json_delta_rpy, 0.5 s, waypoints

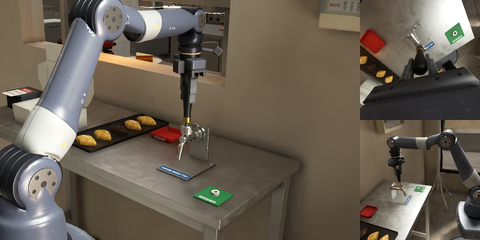R 594 -102 230, 0 1 -100, -56 -83 -1, 31. Base. Camera -499 -627 576, 84 42 -33, 46 -89 3

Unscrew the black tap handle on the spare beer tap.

{"arm": {"position": {"x": 0.0, "y": 0.2, "z": -0.7}, "rotation": {"roll": -0.1, "pitch": -0.3, "yaw": 10.0}, "grip": 0.00}, "base": {"forward": 0.0, "left": -0.1, "turn_left": 0.0}}
